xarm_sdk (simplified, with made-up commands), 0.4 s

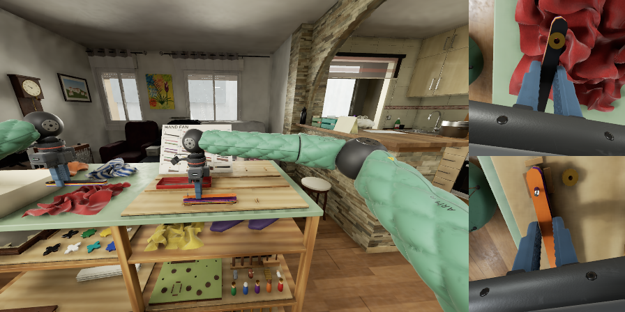R 668 227 55, 0 0 -100, 98 22 0, 16. L 592 719 109, 0 0 -100, 98 21 0, 16. Camera 153 20 371, 95 13 -29, 13 -99 0
right.set_servo_cartesian([668.1, 226.6, 55.0, -179.9, 0.2, 102.7])
right.set_gripper_position(120)
left.set_servo_cartesian([591.8, 718.8, 108.9, -179.9, -0.1, 102.2])
left.set_gripper_position(123)

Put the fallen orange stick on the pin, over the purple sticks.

right.set_servo_cartesian([668.6, 226.9, 44.3, -179.9, 0.3, 102.7])
right.set_gripper_position(228)
left.set_servo_cartesian([591.9, 718.6, 109.1, -179.9, 0.0, 102.2])
left.set_gripper_position(85)
